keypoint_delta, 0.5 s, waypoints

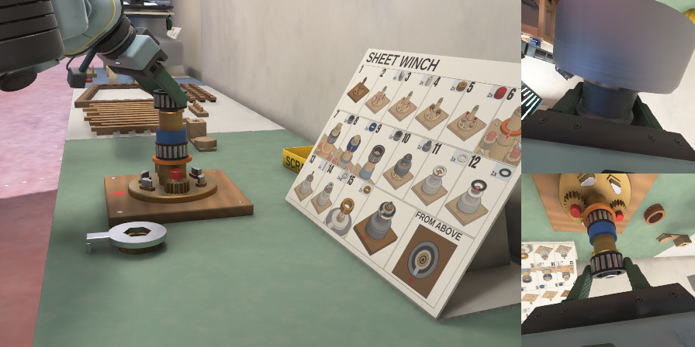R -152 124 906, 51 71 48, -68 0 73, 55. L -245 11 1212, 47 21 -86, 88 1 48, 81. Base. Camera 1110, 0 27 96, 100 -1 0

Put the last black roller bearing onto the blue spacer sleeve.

R499531499493500508507500493 L499497499491499495509500504 B500500500
